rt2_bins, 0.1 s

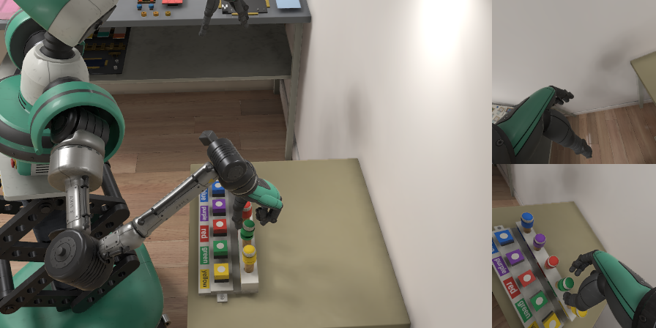R 361 -503 115, -20 0 -98, 98 8 -20, 41, tips 14 19 124, 24 74 125, 7 74 125, -10 40 66, -21 39 59. L 513 -16 287, 0 0 -100, -100 0 0, 96, tips 15 12 123, 21 -106 124, 4 -106 125, -13 -107 122, -28 -104 102. Base. Camera 27 -1178 960, 32 67 -67, 91 -42 1

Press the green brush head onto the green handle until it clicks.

0 127 128 124 128 128 128 146 128 128 128 128 128 128 128 128 128 128 128 128 128 128 128 128 128 128 128 128 128 0 128 128 128 128 128 128 128 128 128 128 128 128 128 128 128 128 128 128
